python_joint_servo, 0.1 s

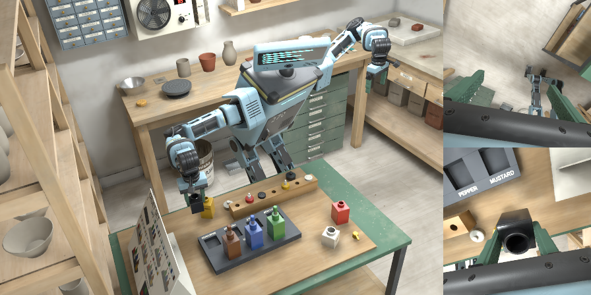R joints -40 74 86 91 84 -108 5, 281 -690 155, -2 0 -100, -36 -93 1, 51. L joints 19 117 30 121 123 -92 40, 368 364 278, 0 0 -100, 0 -100 0, 110. Torso joints 390. Base. Camera 1330 -1248 1238, -67 46 -58, 62 78 -10
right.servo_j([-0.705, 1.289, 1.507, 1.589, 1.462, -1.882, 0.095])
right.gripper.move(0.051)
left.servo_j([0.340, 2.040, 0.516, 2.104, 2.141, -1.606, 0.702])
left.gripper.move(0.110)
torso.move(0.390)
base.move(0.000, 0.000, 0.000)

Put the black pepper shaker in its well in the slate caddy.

right.servo_j([-0.710, 1.386, 1.463, 1.556, 1.498, -1.841, 0.542])
right.gripper.move(0.042)
left.servo_j([0.341, 2.040, 0.516, 2.102, 2.142, -1.607, 0.701])
